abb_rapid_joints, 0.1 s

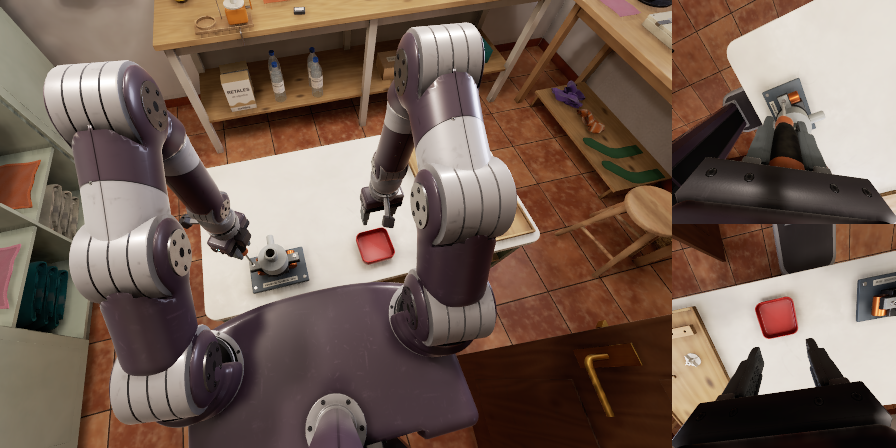R joints 5 34 23 117 1 7 -6, 364 -216 226, -1 0 -100, 0 100 0, 60. L joints -7 46 0 133 -21 0 -94, 355 154 227, 1 0 -100, 85 -53 1, 30. Torso joints 921. Base. Head -13 63. Camera 4 -15 957, 44 -11 -89, -23 -97 0
T_ROB_R: MoveAbsJ [5.2,33.6,23.2,116.7,1.1,6.8,-6.5], vmax, fine, tool0;
T_ROB_R: g_MoveTo 59.9;
T_ROB_L: MoveAbsJ [-6.8,46.2,-0.5,133.1,-20.7,0.4,-94.4], vmax, fine, tool0;
T_ROB_L: g_MoveTo 29.9;
Set_torso [921.5];
Set_base [0.0,0.0,0.0];
Set_head [-13.5,62.9];

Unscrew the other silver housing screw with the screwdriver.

T_ROB_R: MoveAbsJ [5.2,33.7,23.2,116.6,1.1,6.8,-6.4], vmax, fine, tool0;
T_ROB_L: MoveAbsJ [-7.0,42.2,9.5,127.2,-13.7,0.6,-83.5], vmax, fine, tool0;
T_ROB_L: g_MoveTo 0.0;
